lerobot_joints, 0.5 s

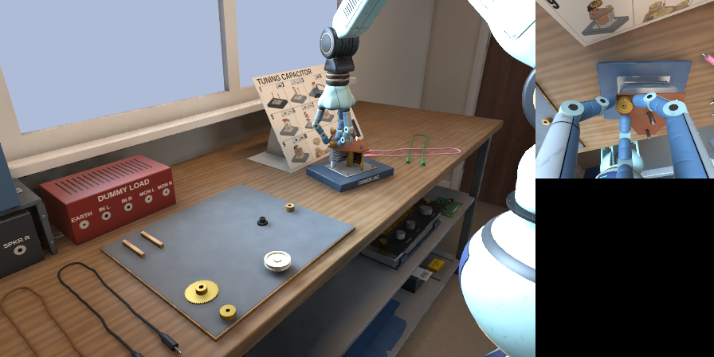R joints 20 36 93 3 45 113, 496 -188 914, 0 0 -100, -71 -70 1, 29, tips 0 -23 146, 20 10 145, -19 12 146. Torso joints 286. Base. Camera -57 641 1234, 64 -65 -40, -72 -69 -3
{"j1.pos": 20.1, "j2.pos": 35.7, "j3.pos": 92.6, "j4.pos": 3.1, "j5.pos": 45.0, "j6.pos": 113.4, "grip.pos": 21, "thumb_x.pos": 0.0, "thumb_y.pos": -23.0, "thumb_z.pos": 146.0, "index_x.pos": 19.5, "index_y.pos": 10.3, "index_z.pos": 145.5, "middle_x.pos": -19.4, "middle_y.pos": 12.0, "middle_z.pos": 146.0, "t1.pos": 286.3, "forward.pos": 0.0, "left.pos": 0.0, "turn_left.pos": 0.0}

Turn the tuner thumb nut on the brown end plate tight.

{"j1.pos": 20.0, "j2.pos": 36.4, "j3.pos": 92.3, "j4.pos": 3.1, "j5.pos": 44.9, "j6.pos": 74.0, "grip.pos": 15, "thumb_x.pos": 0.0, "thumb_y.pos": -18.5, "thumb_z.pos": 146.5, "index_x.pos": 16.3, "index_y.pos": 9.2, "index_z.pos": 146.1, "middle_x.pos": -16.4, "middle_y.pos": 9.2, "middle_z.pos": 146.6, "t1.pos": 286.2, "forward.pos": -0.1, "left.pos": 0.0, "turn_left.pos": 0.0}
